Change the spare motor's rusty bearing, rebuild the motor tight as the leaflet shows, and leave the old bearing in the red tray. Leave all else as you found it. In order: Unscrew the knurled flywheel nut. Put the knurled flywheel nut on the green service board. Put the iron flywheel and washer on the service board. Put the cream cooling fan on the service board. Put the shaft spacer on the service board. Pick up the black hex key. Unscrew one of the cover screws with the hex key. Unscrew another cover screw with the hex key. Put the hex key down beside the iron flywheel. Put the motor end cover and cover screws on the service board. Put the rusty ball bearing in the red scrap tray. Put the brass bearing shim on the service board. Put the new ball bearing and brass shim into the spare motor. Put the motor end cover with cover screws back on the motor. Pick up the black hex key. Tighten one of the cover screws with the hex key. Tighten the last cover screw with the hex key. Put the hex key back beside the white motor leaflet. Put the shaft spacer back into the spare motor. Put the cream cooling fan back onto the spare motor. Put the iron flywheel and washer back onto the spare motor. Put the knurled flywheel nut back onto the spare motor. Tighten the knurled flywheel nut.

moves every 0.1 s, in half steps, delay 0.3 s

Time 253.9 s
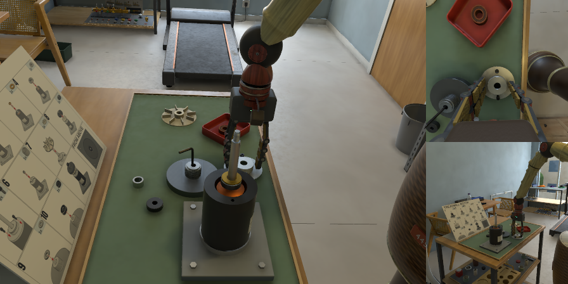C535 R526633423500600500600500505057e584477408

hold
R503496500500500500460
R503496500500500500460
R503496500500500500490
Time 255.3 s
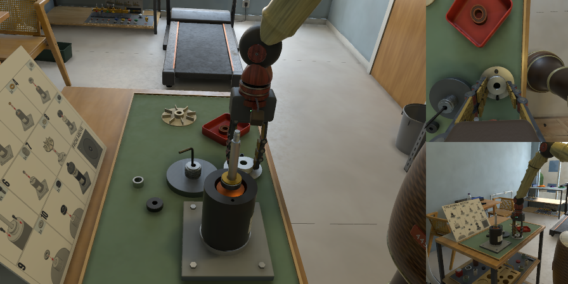C535 R526633423500600500600500505046e584477408

R490392448
R487384440
R488386436
R485386436
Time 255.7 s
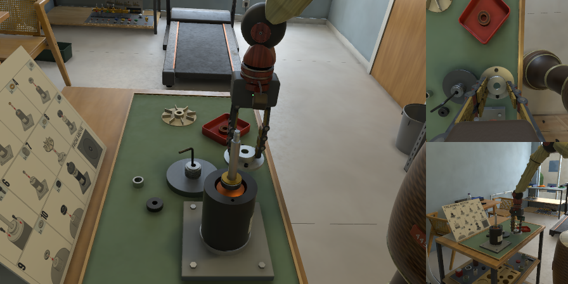C535 R525619418500600500600500505046e590470405

R486386435
R486388435
R486388432
R484392428
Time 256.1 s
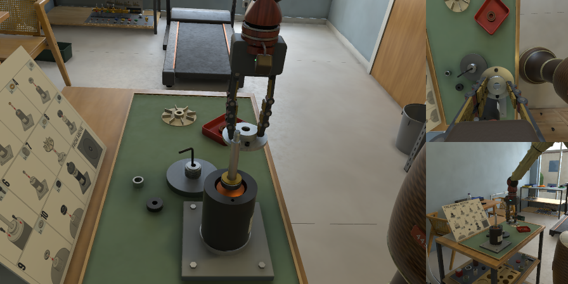C535 R521596405500600500600500505046e600459396

R482398424
R481424412
R477450407
R481476418
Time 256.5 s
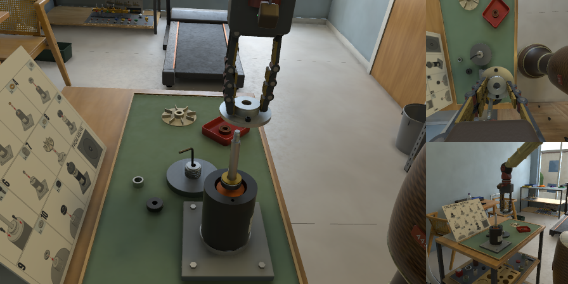C535 R519576392500600500600500505046e609452390

R485488439
R495494468
R500496490
hold
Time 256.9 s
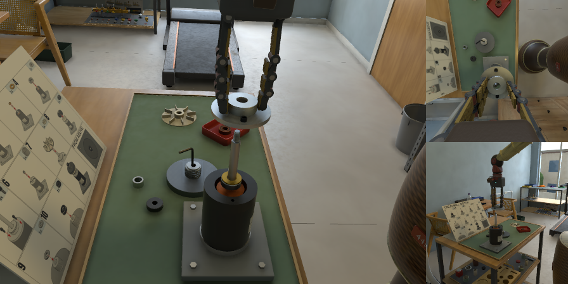C535 R514565372501600501600499505046e609451384

hold
hold
hold
hold
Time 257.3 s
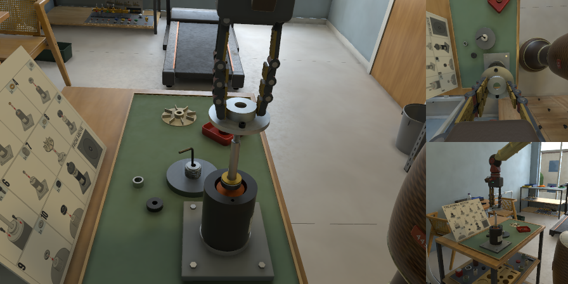C535 R513565370500600500600500505046e608451383

hold
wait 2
R502496504
hold
hold
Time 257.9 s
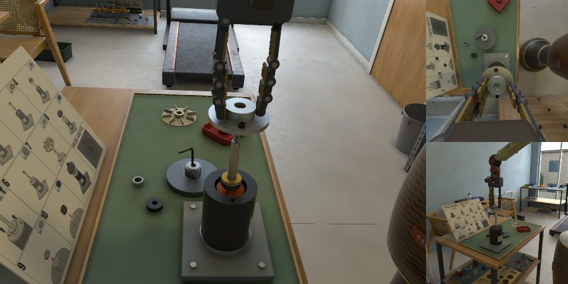C535 R513565370500600500600500505046e608451383

R503496503
hold
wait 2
R503514500500498500500
R503530497500496500500
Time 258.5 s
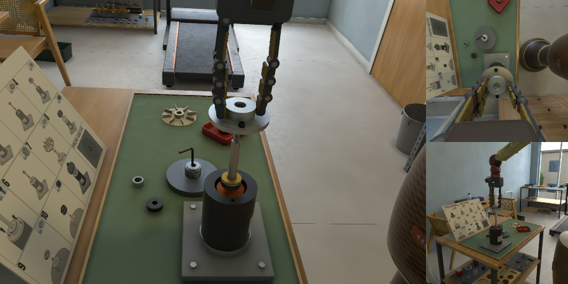C535 R513565370500600500600500505046e608451383

R504538498
R502530501
R503528503
R502530501
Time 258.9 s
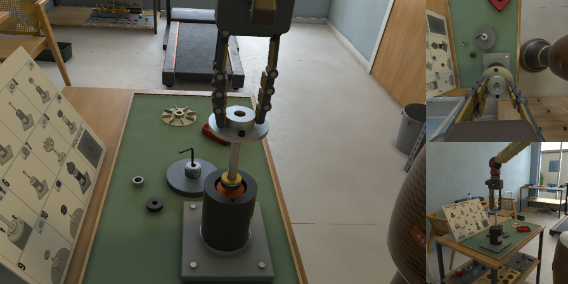C535 R513569370501600500600499506046e607452383

R503542500
R502554501
R502562501
R502562501
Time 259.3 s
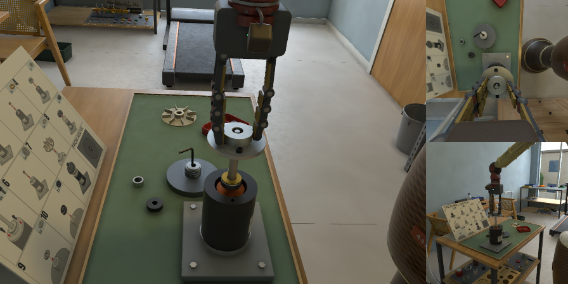C535 R513577370500600500600500506046e604454382

R502558501
R503550503
R503536503
R503520503
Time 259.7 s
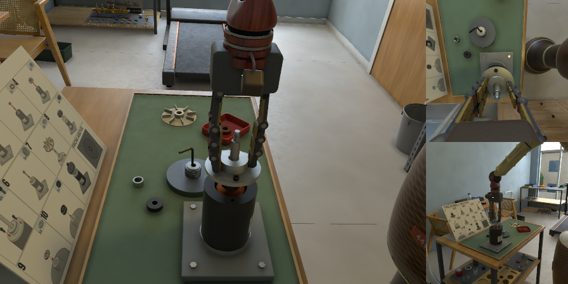C535 R513591370501600500600499506046e598459381

R502506501
hold
hold
R502498501499498502512
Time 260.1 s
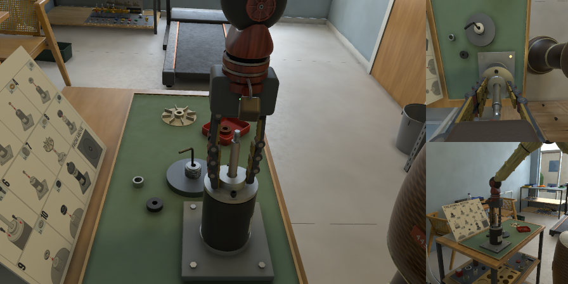C535 R513598370500600500600500506046e595462381

hold
hold
hold
hold
hold
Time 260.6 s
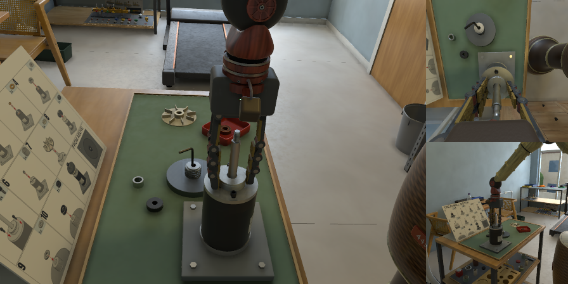C535 R513598370500600500600500506046e594462381

hold
hold
R502468501
R502436501
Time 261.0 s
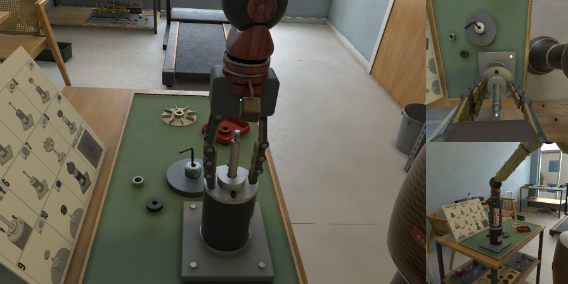C535 R513598370500600500600500507058e595462381

R502412501
R504408501
R502404501
R500408503501498498472
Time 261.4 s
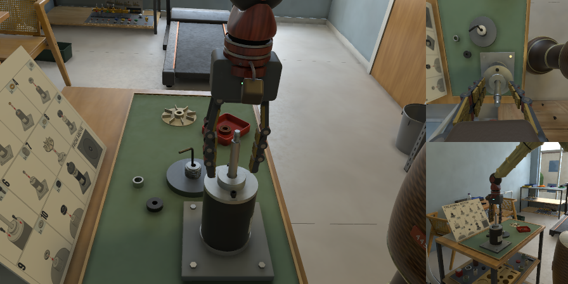C535 R513590370499600500600501507058e598460381

R496428512501486498500
R490454525500468500500
R482480545500440500500
R478500556501416498500
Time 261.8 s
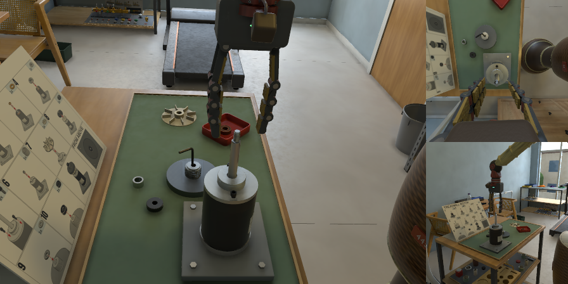C535 R513571370499600500600501509058e606453382

R475518560501404498500
R477528554500400500500
R482538547502400501500
R486546540502402501500
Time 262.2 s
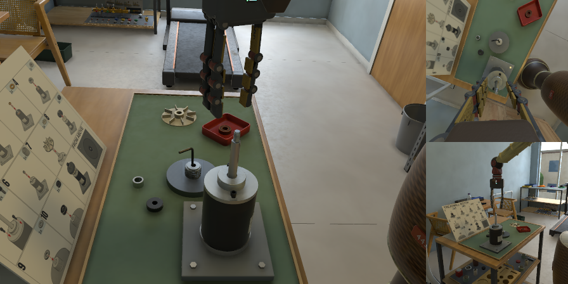C535 R510568378500600500588500547046e605453385

R490556531502402501500
R491564527500400503500
R491564524500402503500
R492562522502408501500
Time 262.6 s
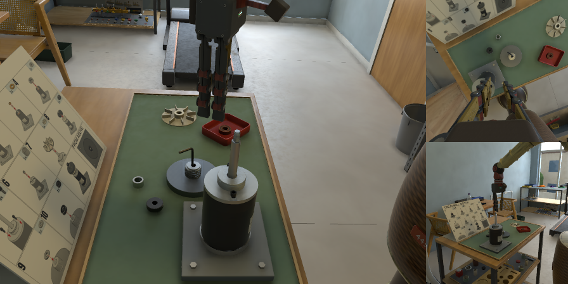C535 R505576388500600500534500594030e598457389

R495548516502428501500
R498530512502450501500
R501510506502474501500
hold
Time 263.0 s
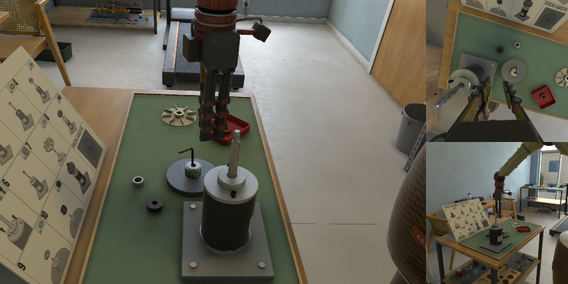C535 R502592394500600500458501591030e591463391

hold
hold
hold
hold
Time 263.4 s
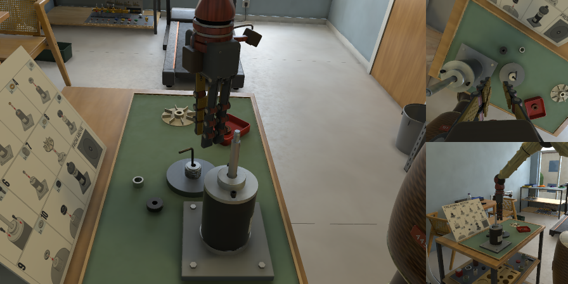C535 R502595395500600500444500583030e589465392

hold
hold
hold
R503496497
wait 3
R496510512
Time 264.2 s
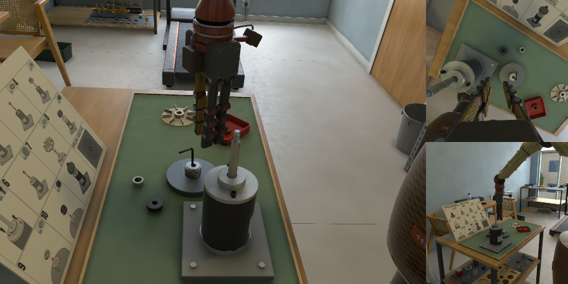C535 R502595395500600500444500583030e589465392

R490524525501502498500
R486532533
R485530531501500498500
R485528531503500500500
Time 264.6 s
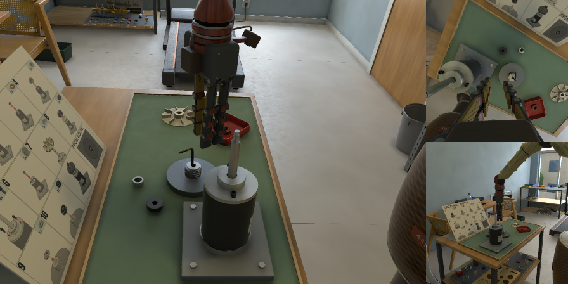C535 R501595396500600500444500583030e588466392

R488528531503502500500
R488528531503502500500
R488530531
R488534524501500498500
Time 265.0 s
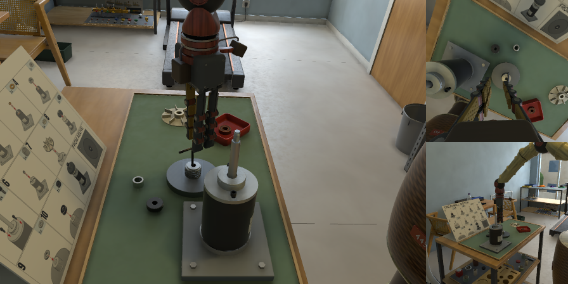C535 R497604403502600501445500583030e582471395

R493536518
R498536509503500500500
R503532503
R504518498
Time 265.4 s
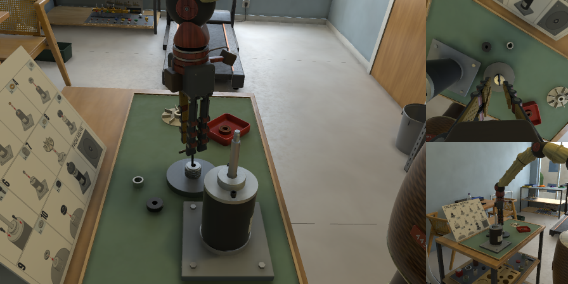C535 R494611409504600502445500584030e576477398

R504504498
hold
R503498500500500500470
hold
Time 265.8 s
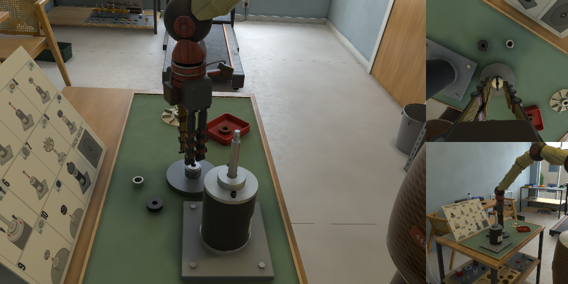C535 R494617410504600503446499584030e573482399

hold
hold
hold
hold
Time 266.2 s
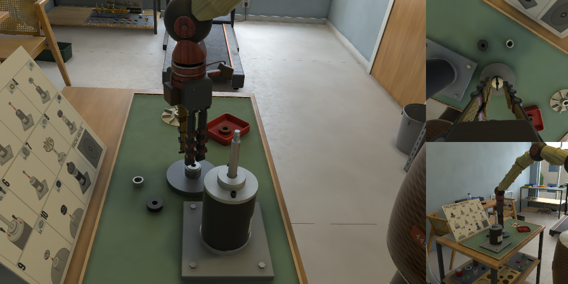C535 R494618410504600503446499584029e573482399

hold
hold
hold
hold
